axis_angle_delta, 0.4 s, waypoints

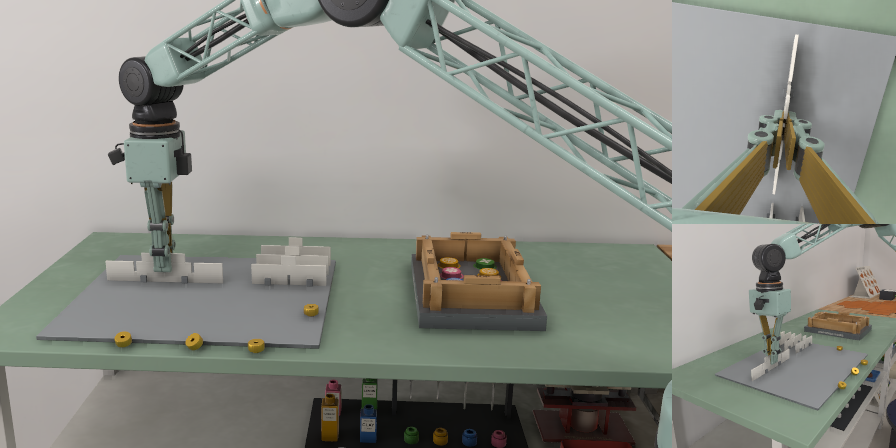R 1029 145 53, 0 0 -100, 60 -80 -1, 3. Base. Camera -93 950 530, 62 -73 -29, -76 -65 0

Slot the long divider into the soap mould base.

position: -0.8 -0.6 6.9; rotation: -0.10 -0.02 0.99 1.0; gripper: 0.0
base: 0.0 0.0 0.0
